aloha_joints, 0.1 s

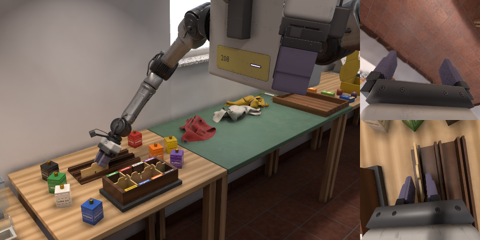R joints -18 57 -25 73 -57 4 -65, 319 -571 63, 64 4 -76, 6 -100 0, 26. L joints -9 119 19 113 -65 77 -22, 428 420 670, 19 -2 -98, -77 -62 -13, 94. Torso joints 582. Camera 797 691 785, -54 -76 -37, -81 58 0
[-0.155, 2.070, 0.336, 1.968, -1.130, 1.342, -0.380, 1.00, -0.309, 0.997, -0.442, 1.270, -0.987, 0.074, -1.139, 0.28, 0.582]

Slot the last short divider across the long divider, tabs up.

[-0.155, 2.070, 0.337, 1.969, -1.130, 1.342, -0.380, 1.00, -0.302, 0.974, -0.428, 1.245, -0.997, 0.089, -1.156, 0.28, 0.582]
